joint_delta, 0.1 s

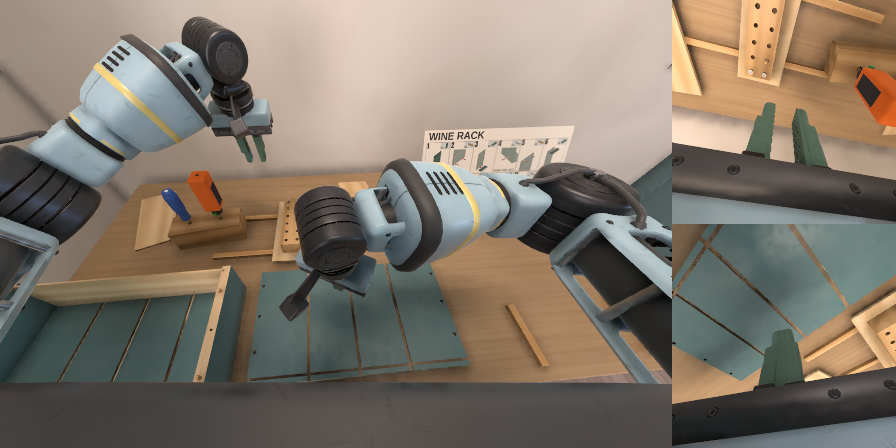R joints 108 13 -87 118 76 -101 128, 370 -7 166, 15 -7 -99, 42 91 0, 0. L joints 111 24 -67 71 71 -102 47, 643 188 265, 17 2 -99, -9 100 0, 20. Torso joints 420. Base. Head 0 50. Camera 184 0 563, 64 0 -77, 0 -100 0

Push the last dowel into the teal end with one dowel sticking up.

R500499500500500500500500 L499436490420477528486500 B500500500
